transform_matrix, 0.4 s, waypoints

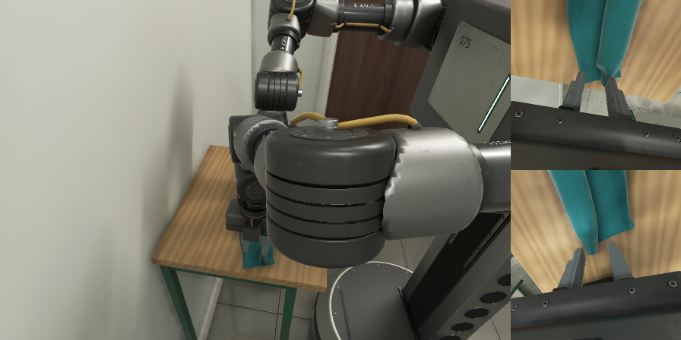R 483 -41 49, 0 0 -100, 99 -15 0, 34. L 509 131 49, 0 -1 -100, -99 15 0, 31. Base. Camera 489 521 589, 4 -77 -63, -100 -5 0
right matrix: 0.148 0.989 0.004 0.483 0.989 -0.148 0.001 -0.041 0.001 0.004 -1.000 0.049; gripper: 0.034
left matrix: -0.152 -0.988 0.001 0.509 -0.988 0.152 -0.006 0.131 0.006 -0.002 -1.000 0.049; gripper: 0.031
base: 0.000 0.000 0.000

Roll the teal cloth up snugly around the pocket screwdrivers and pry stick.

right matrix: 0.154 0.988 0.005 0.531 0.988 -0.154 0.004 -0.023 0.005 0.004 -1.000 0.056; gripper: 0.031
left matrix: -0.148 -0.989 0.000 0.552 -0.989 0.148 -0.006 0.107 0.006 -0.001 -1.000 0.056
base: 0.000 0.000 0.001
